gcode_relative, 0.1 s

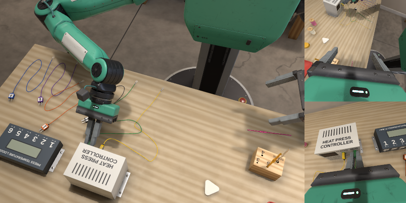R 602 -327 66, 77 -6 -64, -7 -100 0, 7. L 412 141 189, 8 -74 -67, -99 -13 2, 110. Base. Camera 882 -64 814, -52 -14 -84, -27 96 0

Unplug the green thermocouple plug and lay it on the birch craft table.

T1 G91 G1 X-2.6 Y0.3 Z0.4 A0.0 B0.0 C0.0 S0.0
